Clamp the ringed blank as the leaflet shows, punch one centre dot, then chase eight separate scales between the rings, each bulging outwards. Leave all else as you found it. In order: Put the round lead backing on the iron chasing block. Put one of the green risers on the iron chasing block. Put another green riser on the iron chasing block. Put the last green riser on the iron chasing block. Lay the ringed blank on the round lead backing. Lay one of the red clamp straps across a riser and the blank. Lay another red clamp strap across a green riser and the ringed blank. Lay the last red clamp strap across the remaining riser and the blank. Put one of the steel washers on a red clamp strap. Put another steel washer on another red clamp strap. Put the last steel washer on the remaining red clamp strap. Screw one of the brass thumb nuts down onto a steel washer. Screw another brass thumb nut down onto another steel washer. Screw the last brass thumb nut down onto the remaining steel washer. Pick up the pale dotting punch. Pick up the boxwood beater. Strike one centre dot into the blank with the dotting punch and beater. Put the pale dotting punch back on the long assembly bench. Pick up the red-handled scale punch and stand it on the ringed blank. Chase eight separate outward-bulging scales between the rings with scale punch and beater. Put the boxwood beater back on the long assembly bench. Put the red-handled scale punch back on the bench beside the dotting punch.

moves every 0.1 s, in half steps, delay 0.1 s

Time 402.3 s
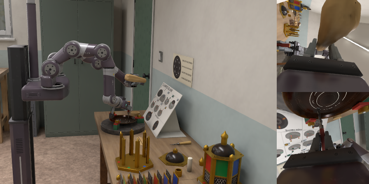C512 R487635711548546575416499554017e448540666 L499595738529478407498402522042e427574776

Re499502499 L499544499514500500500e507506502
L497328514443498498500
R496496498 L493338515
R494492500500498500500 L486460508496502498500
R497490506500484500500 L487534507523502501500
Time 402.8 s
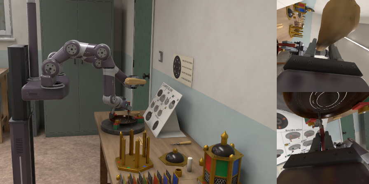C512 R486635711548546575416499554017e448539666 L498593739529478407499403523042e427567776

R494494511500466500500 L487552510531500501500
R488496517500446500500 L487546510528500501500
R483496517500432500500 L489530505520500501500
R483498514499430499500 L493514501510500502500
R483498514499434499500
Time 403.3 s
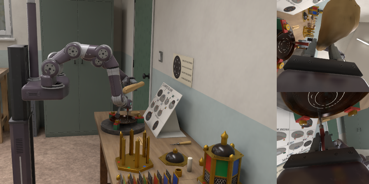C512 R484634715512546588401499514017e452543662 L496604741529500404500400500042e425565778

R486498511500448500500
R489500505499464501500
R491506503500482500500
R496510501
R497506500
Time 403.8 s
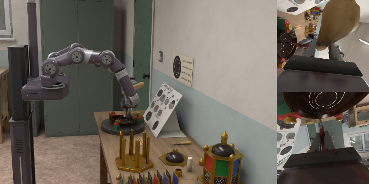C512 R482635717481546587402499479017e455550664 L496605741529500404500400500042e425565778

hold
hold
hold
hold
R499498499 L497478503490500498500
R500494500 L497460508479500498500
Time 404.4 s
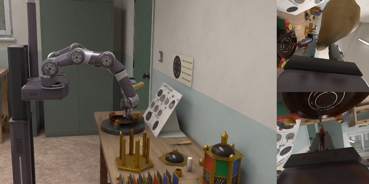C512 R482635717481545587402499479017e455550664 L496604741529499404500400501042e425565778

R499494501500498500500 L498446513469502499500
R499494501501494499500 L497440514465502498500
R499500501 L495450513470500498500
R499506501 L495464510479500498500
L496480504
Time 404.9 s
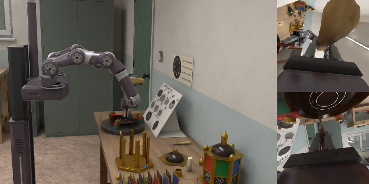C512 R482635717479545587403500476017e455551664 L496591744528475407499403526042e426567779

L499514499504500499500
L502636487547498503500
L500718483576498505500
L497544497516498502500
L495324513441500498500
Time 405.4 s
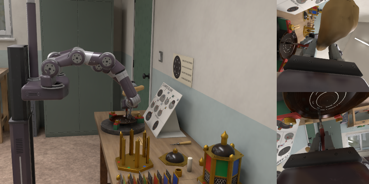C512 R482635717478545587403500476017e455552664 L496617742528501404501400499043e426575779

R496496498 L495318513444502496500
R494492497500498500500 L493422504475502496500
R492492491500488500500
R486494483500476500500
R478496474500464500500
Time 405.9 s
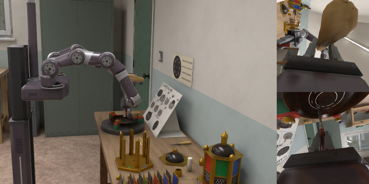C512 R481634716473545585405500470017e456552664 L496590744528472408499404529042e426567779

R475496471500460500500 L494500497500500500500
R477498475500466500500 L490520487508500500500
R483498483500476500500 L487546474520500501500
R490504493500488500500 L481568463528500501500
R494510497 L477580458534500501500
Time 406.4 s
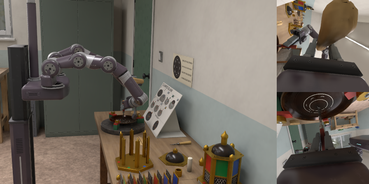C512 R477634710451545574417500445017e457558664 L494597741529481406499402519042e426566778

R497506500 L478570465528502501500
R497502500499500499500 L484548477518502502500
L492530488510500502500
L497522494
L499518499
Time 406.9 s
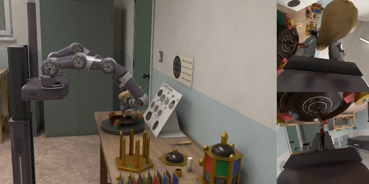C512 R476635710450545574417500444017e457559664 L491612734528500404500400500042e425566775

L497516500
L497508500
hold
hold
L499500499
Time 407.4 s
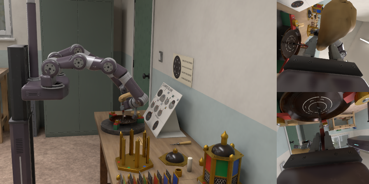C512 R476635710450545574417500444017e457559664 L491616734528500404500400500042e425570775

L499504499
hold
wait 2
R497498500500500500500
hold
hold
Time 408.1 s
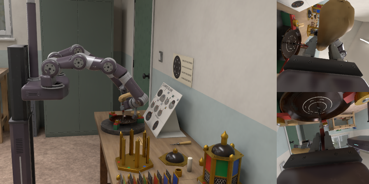C512 R476635710450545574417500444017e457559664 L491616734528499404500400501042e425570775

hold
R497498500500500500517
hold
hold
hold
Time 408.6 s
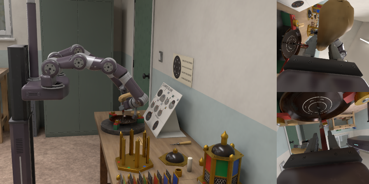C512 R476635710450545574417500444034e457559664 L491616734528499404500400501042e425570775

R499498499500508500500
R500500500500522500500
R501498501500540500500
R503496500499558499500
R503494497499568499500
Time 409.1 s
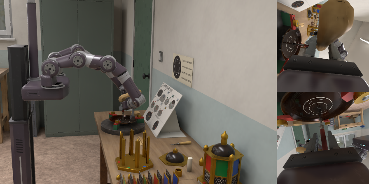C512 R477635710467545583407500463034e455551661 L491616734528499404500400501042e425570775

R503496497499572499500
R503496497500574500500
R504498499499574501500
R504498499499576501500
R503498500499576501500
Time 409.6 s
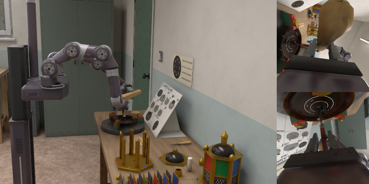C512 R478635710526547585404499529034e448539661 L491616734528499404500400501042e425570775

R504498499499576501500
R504498499499574501500
R503498497499574501500
R503498497500578500500
R503496497499578499500
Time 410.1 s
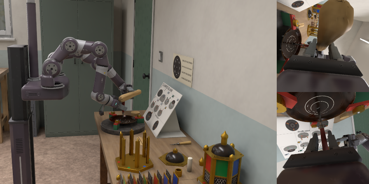C512 R479635709569550553440499580034e441537678 L491616734528499404500400501042e425570775

R503494500499576499500
R503494500501578499500
R500494500503576497500
R499496501503576497500
R499496501501574499500
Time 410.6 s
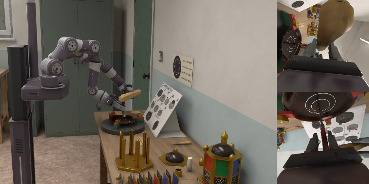C512 R479635707586549489512501599034e424537711 L491616734528499404500400501042e425570775

R497498503503564500500
R498500504503548500500
R500498503501530499467
hold
hold
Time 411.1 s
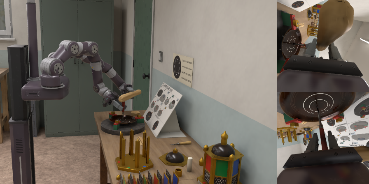C512 R479635707573549453554500584017e422540717 L491616734528499404500400501042e425570775

hold
hold
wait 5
L497480500
R499496499 L497460506
R499494499 L497450523
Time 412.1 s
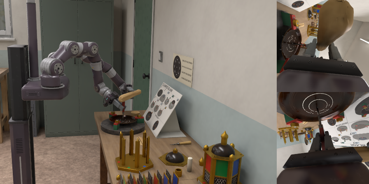C512 R479635707573549453554500584017e422540717 L491614735529500404500400500042e425566776

R497490500500498500500 L492454538
R495492510500486500500 L492464538
R495496524500470500500 L495474527
R493498534500454500500 L495486513
R492496538501448499500
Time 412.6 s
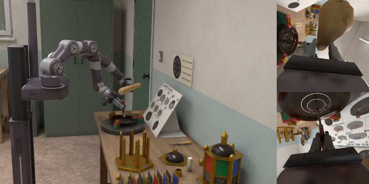C512 R479633711579549464541501591017e420538717 L490605743528500404500400500042e423561780

R491496531501456499500 L499496496500500500500
R492498521500468500500 L499496496
R497506511500484500500
R500510503
R499506499
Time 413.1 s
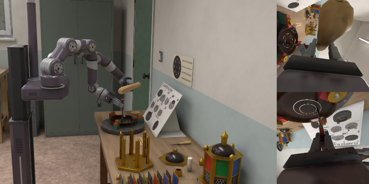C512 R477634718586549489512500599017e420538715 L490605743528501404500400499042e423561780

R497502497
R497500497501498501500
hold
hold
hold
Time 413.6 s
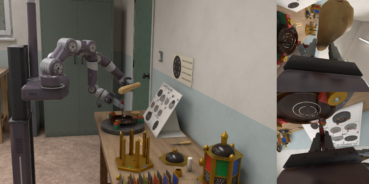C512 R477635718586549490511499599017e420538715 L490605743528501404500400499042e423561780

hold
hold
L499496496
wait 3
L497480500489500500500
L496460504477500499500
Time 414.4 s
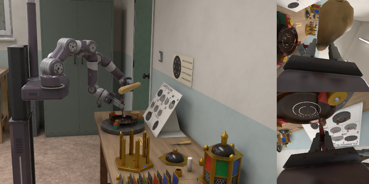C512 R477635718586549490511499599017e420538715 L490604743528500404500400500042e423561780

L497446508469500499500
L497442511468500498500
L495450510470500498500
L496462507479500498500
L497478503489500500500
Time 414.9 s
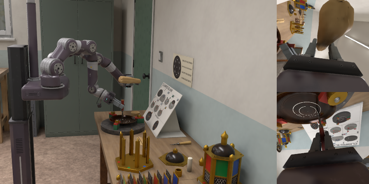C512 R477635718586549490511500599017e420538715 L489592746528475408499404526042e424562781

L499514496504500499500
L500636483548500501500
L501718480576498505500
L499548496516498502500
L495330510443500498500
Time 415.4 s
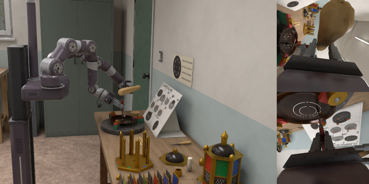C512 R477635718586550490511500599017e420538715 L489615744528500404500400500042e424571781

R497494497 L489336503
R497490497500498500500 L481462485497502497500
R497490497500484500500 L481534474521500499500
R493494496499464499500 L478552471531500501500
R486496491499444499500 L480544473528500501500
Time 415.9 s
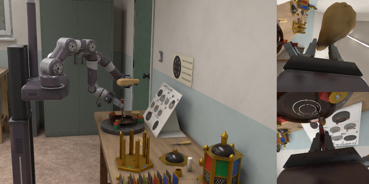C512 R477633717587550497503500600017e421536711 L486599742529487405499401513042e422558779

R479496490500432500500 L482530478521502502500
R476498489500428500500 L490514487510502502500
R476500489500430500500 L497502494503500500500
R482498492501444499500
R486498494501462499500
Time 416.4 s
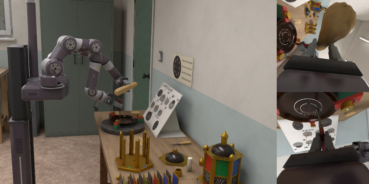C512 R472633715573550546446501584017e435535689 L484605738529501404500400499042e421556778

R492504497501480499500
R496508498
R499506499
R499502499
hold
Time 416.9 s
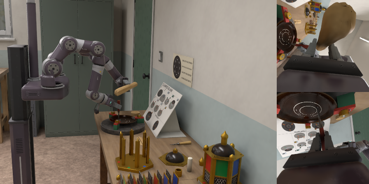C512 R471635715567549556436500577017e437537685 L484605739528501404500400499042e421556778

hold
L498478504489500500500
L497460508477500499500
L497446511469500499500
L497442511466502499500
L497450511470502498500
